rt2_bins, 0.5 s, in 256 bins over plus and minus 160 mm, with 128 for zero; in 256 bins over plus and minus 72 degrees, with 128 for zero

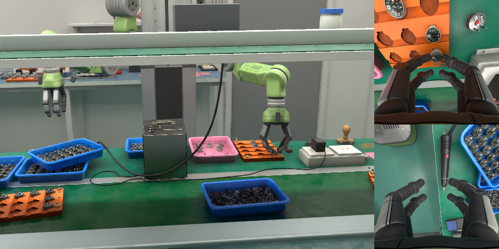R 433 -443 157, 0 1 -100, 100 -7 0, 47, tips 18 -31 146, 18 31 146, -18 31 146, -18 -31 146. L 625 350 38, 17 -2 -98, 13 99 0, 19, tips 18 17 147, 18 -18 147, -18 -13 145, -18 13 145. Base. Camera 1971 -67 525, -96 7 -27, 8 100 -1

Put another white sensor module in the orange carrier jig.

0 128 128 128 128 128 128 160 128 128 128 128 128 128 128 128 128 128 128 128 128 128 128 128 128 128 200 128 133 128 128 124 128 128 124 129 128 132 129 128 128 128
